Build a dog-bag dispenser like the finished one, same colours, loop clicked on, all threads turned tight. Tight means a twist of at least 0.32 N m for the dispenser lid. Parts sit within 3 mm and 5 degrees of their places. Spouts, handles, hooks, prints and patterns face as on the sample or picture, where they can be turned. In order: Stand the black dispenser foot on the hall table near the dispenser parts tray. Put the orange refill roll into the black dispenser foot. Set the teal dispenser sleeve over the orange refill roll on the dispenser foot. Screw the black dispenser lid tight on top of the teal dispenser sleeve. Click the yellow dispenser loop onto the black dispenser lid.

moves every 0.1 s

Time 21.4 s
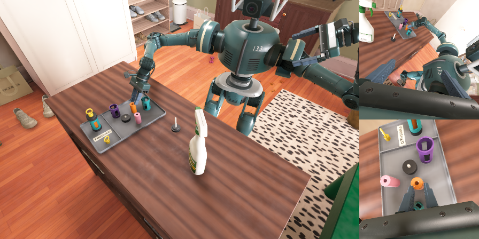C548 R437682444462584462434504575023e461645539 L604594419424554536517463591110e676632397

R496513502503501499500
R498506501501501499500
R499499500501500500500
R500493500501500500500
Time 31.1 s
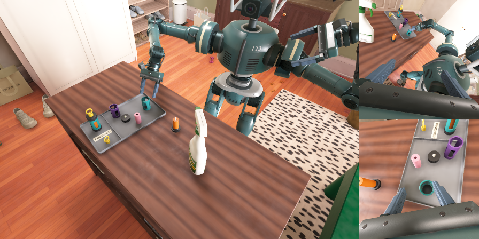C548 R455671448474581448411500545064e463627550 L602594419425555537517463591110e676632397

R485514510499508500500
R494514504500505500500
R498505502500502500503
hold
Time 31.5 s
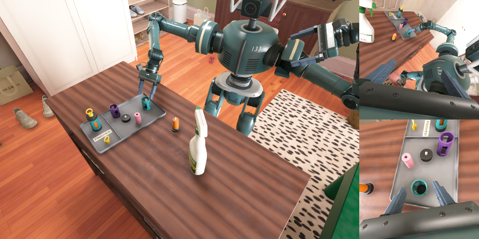C548 R452676449471581449414500550067e464622552 L602594419425555537517463591110e676632397

hold
hold
hold
R499507497500500501500
R498514494500500501492
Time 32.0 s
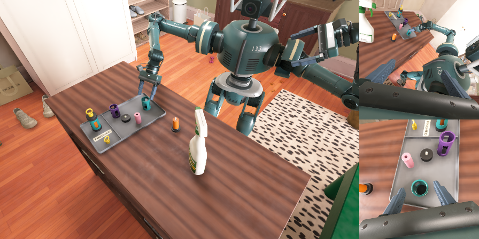C548 R452677449470581449413500550067e464623551 L603594419425555537517463591110e676632397

R497519494
R497519495500500500489
R498516496
R499513497
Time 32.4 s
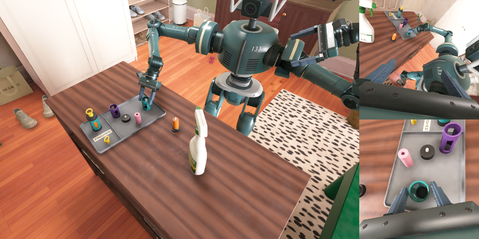C548 R451685446470581449413500550055e463630549 L602594419425555537517463591110e676632397

R499508499
hold
hold
R500500500500500500482
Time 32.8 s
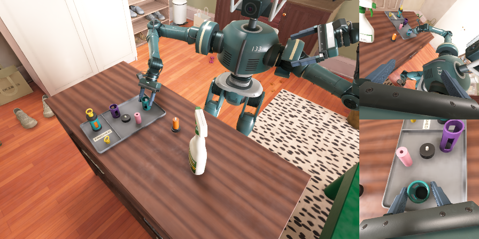C548 R451686446470581449414500550055e463631548 L602594419425555537517463591110e676632397

hold
hold
hold
hold
hold
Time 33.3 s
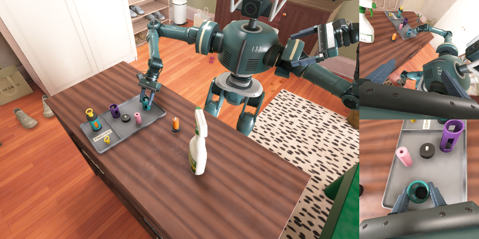C548 R451686446470581449414500550043e463631548 L602594419425555537517463591110e676632397

R501486498
R503474496500499500500
R509472492500494500500
R515477487500488500500
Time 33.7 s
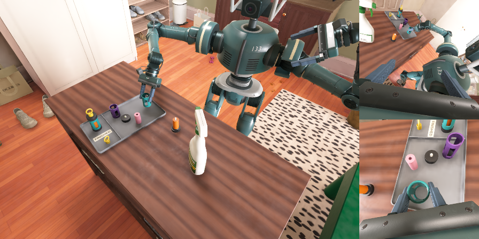C548 R454677444473581447411500545043e462631548 L602594419425555537517463591110e676632397

R520483482500483500500
R523489479500481500500
R524492478500482500500
R525492478500481500500
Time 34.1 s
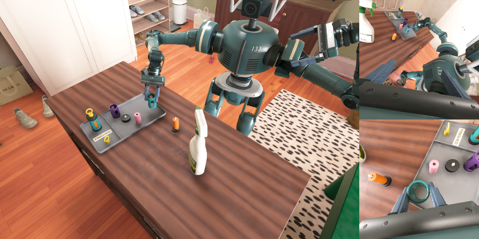C548 R463672435488581443402500520043e461642541 L602594419425555537517463591110e676632397

R525493479500481500500
R525493479499481500500
R525493479499481500500
R525492479500481500500
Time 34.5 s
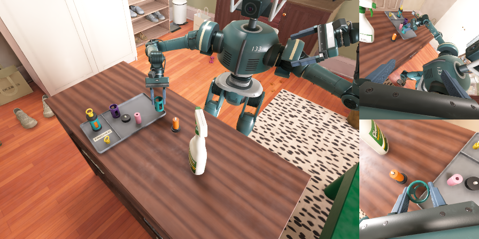C548 R474669426505581441400500491043e460651529 L602594419425555537517463591110e676632397

R525492479500482500500
R525492479500482500500
R525493480500481500500
R525493480500481500500
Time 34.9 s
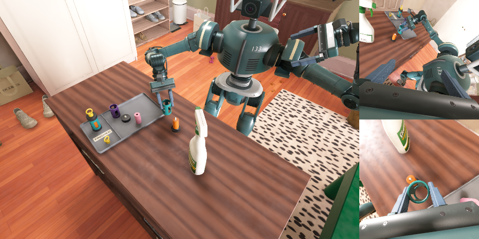C548 R484666417521581445407500464043e460656514 L602594419425555537517463591110e676632397

R524493481500482500500
R524493482500482500500
R519494485500486500500
R513496489500490500500
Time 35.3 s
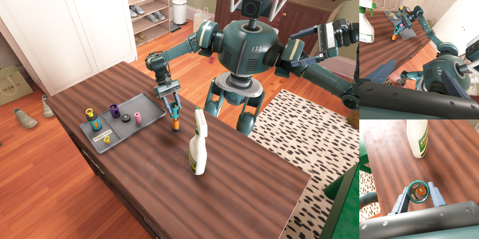C548 R494663410533581452418500443043e462657501 L602594419425555537517463591110e676632397

R507498495499495500500
R503499499499498500500
R500500500
hold
hold
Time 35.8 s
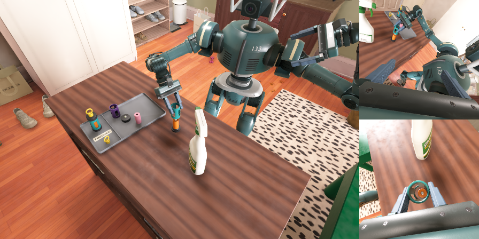C548 R495663409535581452420500440043e463657498 L602594419425555537517463591110e676632397

hold
R500510500501500500500
R500521500
R500529500
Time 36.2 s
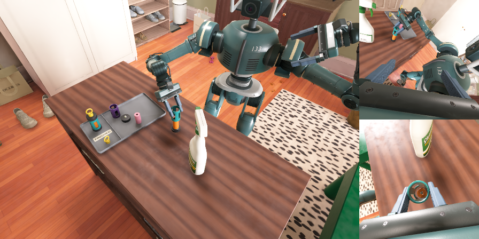C548 R495669409535581453420500440043e463658499 L602594419425555537517463591110e676632397

R500531500
R500531500
R500528500
R500521500
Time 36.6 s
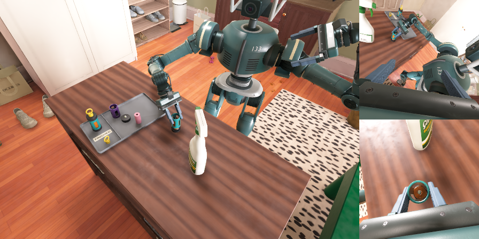C548 R495681409535581453420500440043e464663503 L602594419425555537517463591110e676632397

R500514500
R500511500
R500510500
R500506500
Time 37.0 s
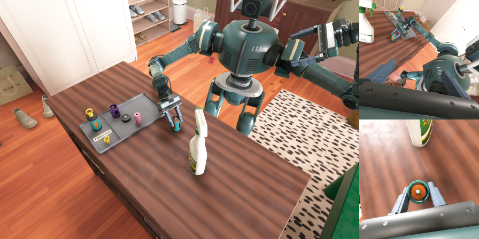C548 R495685409535581453420500440043e465665505 L602594419425555537517463591110e676632397

hold
hold
R500504501501500500517
hold
R500503500
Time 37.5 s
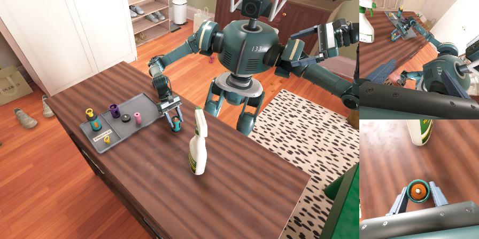C548 R495686409535581453420500441054e465665505 L602594419425555537517463591110e676632397

hold
R500499500
hold
hold
R496489505 L491509499499500501500
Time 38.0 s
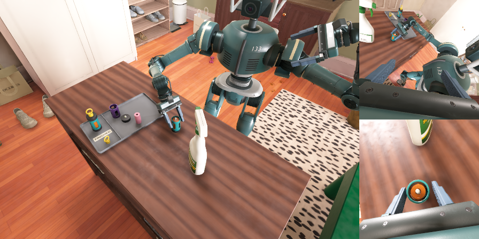C548 R495686409535581453420500440060e465665505 L602594419425555537517463591110e676632397

R491479510 L481519497498500502495
R481474516501498502500 L471528496497501503500
R473476520503495504503 L465533495497501503493
R464483522505491507500 L462535495497501503500
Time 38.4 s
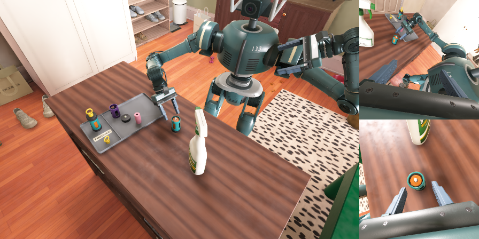C548 R487676416534583456422499438062e462659509 L591605417423553535519467592102e674639396

R457492523506489509500 L462536494496501504497
R453499520507488510500 L462536494496501504500
R451502517507488510500 L462536494497501504497
R452504512507487511500 L462536495497500504500
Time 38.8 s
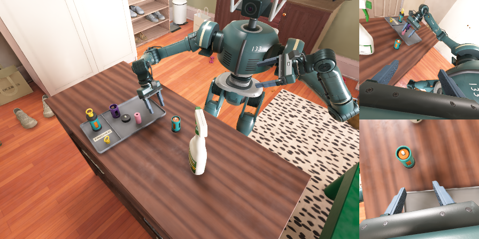C548 R468674424529591470434496425063e459653510 L574620415421551534523472593096e668648395

R454505508507487511503 L463536495496500503497
R454507504507487511500 L463536494496501503500
R452508502507488511504 L462535493496501504497
R451508500507488511500 L462535494497500504500
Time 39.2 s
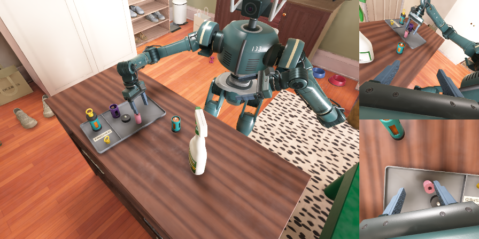C548 R448677427519597484450495413068e459648503 L558636412419548533525479594090e660658395

R451509499507487511500 L462535495497500504497
R456513499507487511500 L462536494496500504500
R463518499507488511500 L462536493496501503496
R477521500505490510500 L462536493496501503500
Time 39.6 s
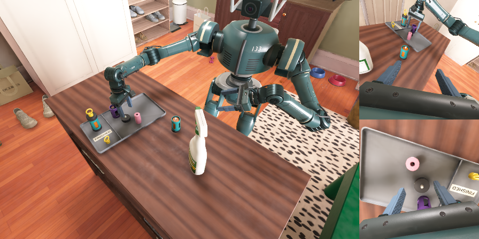C548 R430683427506600497468499405068e460644494 L542651410417545531527485595083e650667397

R489520500503493507503 L462535494497500504497
R496513500502496504500 L462536494497500504500
L462536493496500503497
L462536493496500503500
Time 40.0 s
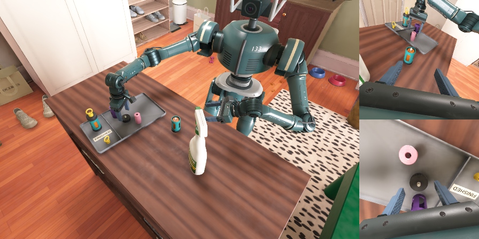C548 R427688427500600500474500403071e461645493 L525667408415542530529491595077e639675400

L462535494496500504497
L462535497497500504500
L463534500497500503500
L470527502497500502500
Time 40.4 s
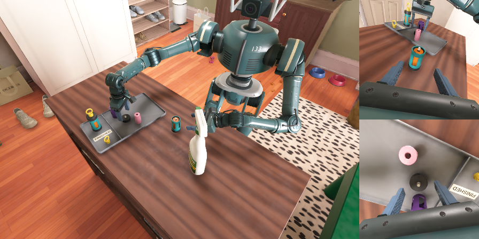C548 R427688427500600500474500403071e461645493 L509682407413539529530497595074e628681405

L479518502498500502500
L489510501
L496503500
hold
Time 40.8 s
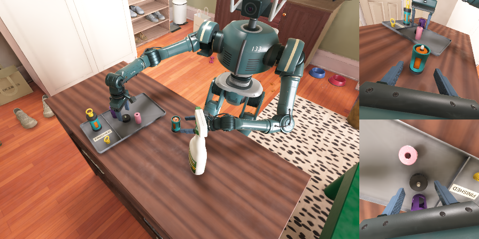C548 R427688427500600500474500403071e461645493 L503687408412538528531500595074e623683407

hold
hold
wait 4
R501509500500500500494 L495510501
R502518501500500500488 L488520502499500500492
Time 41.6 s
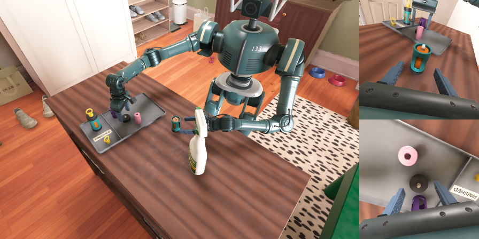C548 R427690427500600500474500403066e461645493 L502690408412538528531500595073e623683407

R501520501 L482522505
R500515500 L479516506500500500490
R500508500 L480510506
R500503500 L484505504
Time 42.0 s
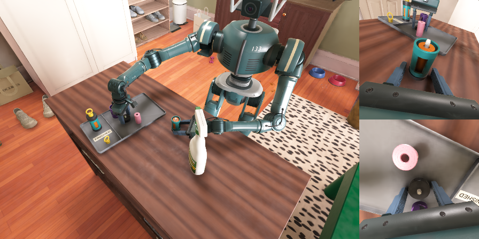C548 R427696428500600500474500403059e461648494 L494696410412538529531500595059e615684411

L491502502
hold
hold
R500500500500500500480 L501500500500500500478
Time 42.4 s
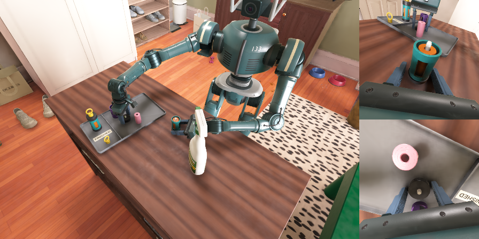C548 R427696428500600500474500403059e461648494 L492696411412538528531500595059e613684411

hold
hold
hold
hold
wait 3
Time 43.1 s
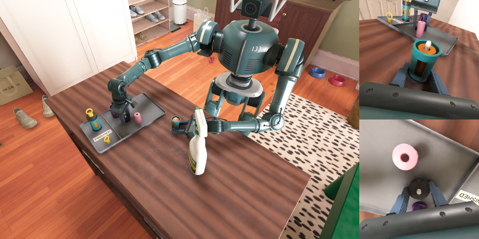C548 R427696428500600500474500403047e461648494 L492696411412538528531500595046e613684411

R501487499
R503473498
R509461494499495500500 L500500500
R517457491500489500500
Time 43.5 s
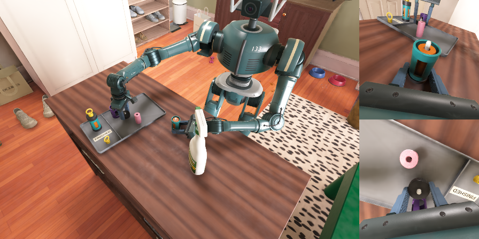C548 R429686426500600500477500403047e461645493 L492696411412538528531500595046e613684411

R527458487500486500500
R535465484500484500500e501486490
R540478486500482499500e499483495
R543489489501482499500e499484499
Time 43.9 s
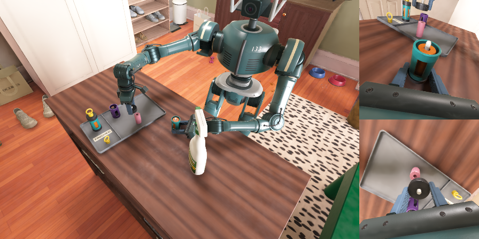C548 R443672420500600499500499400047e461638490 L492696411412538528531500595046e613684411

R546498491500482500500e500494498
R550502491500482500500e501497497
R550505492500482499500e501496496
R548504493500482499500e503498491
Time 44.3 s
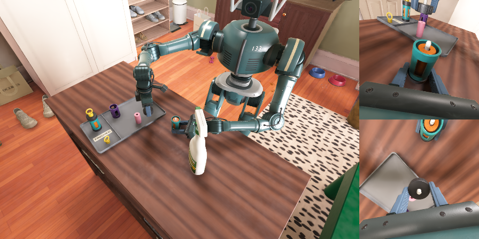C548 R463672416499600500527500404047e461635489 L492696411412538528531500595046e613684411

R548503493500483499500e505500487
R547501493500485500500e505497488
R538498495500488500500e505492487
R527497496500491500500e504494491
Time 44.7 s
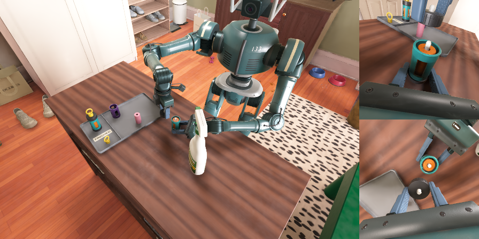C548 R482672414499600499548500412047e463634484 L492696411412538528531500595046e613684411

R515498498e503496493
hold
R500500500500500499500
hold
